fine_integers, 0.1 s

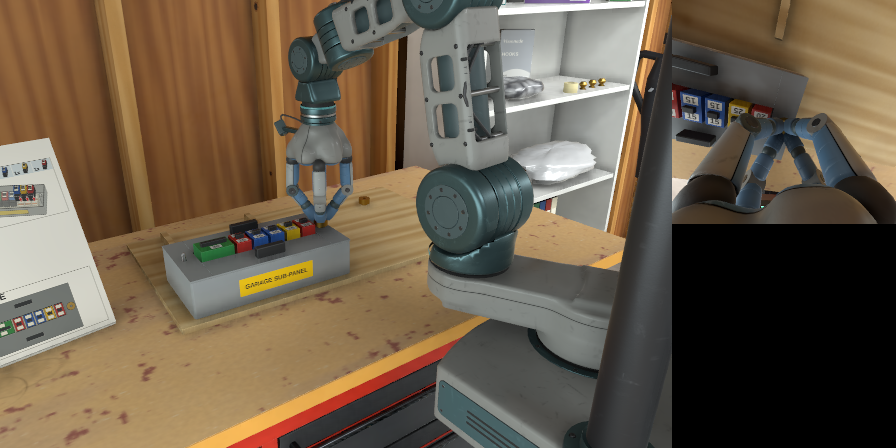R 532 93 106, 0 0 -100, -58 -82 0, 5, tips 0 -12 158, 12 0 158, 0 12 158, -13 0 158. Base. Camera -246 622 476, 75 -54 -39, -59 -81 -1
53162,9323,10637,-29920,9469,14,507,0,-1215,15786,1182,0,15776,0,1193,15782,-1259,0,15783,0,0,0

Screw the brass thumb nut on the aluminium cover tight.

53144,9335,9572,-26879,16204,-26,0,0,-1062,15671,1080,0,15741,0,1070,15648,-963,0,15587,4,0,6
